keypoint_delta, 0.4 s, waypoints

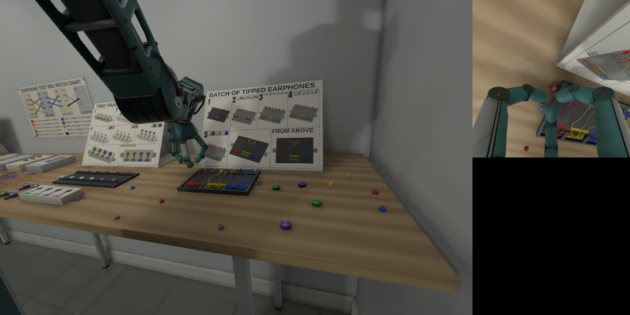R -169 221 675, 11 99 6, 90 -8 -42, 18, tips 0 -17 136, 15 9 136, -15 9 136. Base. Camera 255, -3 30 95, 100 10 0

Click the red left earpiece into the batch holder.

R487534501542493515522491516t500502501i498499500m501499500
